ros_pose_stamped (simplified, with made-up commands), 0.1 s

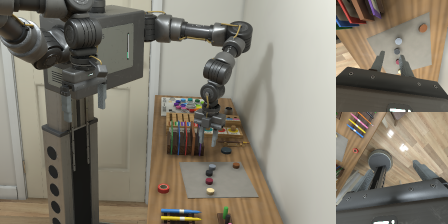R 360 -349 405, 0 0 -100, 0 -100 0, 110. L 441 199 129, 0 0 -100, 99 14 0, 40. Base. Camera 1106 -1029 833, -53 75 -39, 81 59 5
right_pose: {position: {x: 0.3604, y: -0.3492, z: 0.4053}, orientation: {x: 1.000, y: 0.000, z: 0.000, w: 0.000}}
right_gripper: {position: 0.1100}
left_pose: {position: {x: 0.4412, y: 0.1985, z: 0.1285}, orientation: {x: -0.657, y: -0.754, z: 0.000, w: 0.001}}
left_gripper: {position: 0.0402}
base: {forward: 0.0000, left: 0.0000, turn_left: 0.000}

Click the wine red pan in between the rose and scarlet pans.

right_pose: {position: {x: 0.3607, y: -0.3486, z: 0.4056}, orientation: {x: 1.000, y: 0.000, z: 0.000, w: 0.000}}
left_pose: {position: {x: 0.4766, y: 0.1575, z: 0.1174}, orientation: {x: -0.657, y: -0.754, z: 0.000, w: -0.001}}
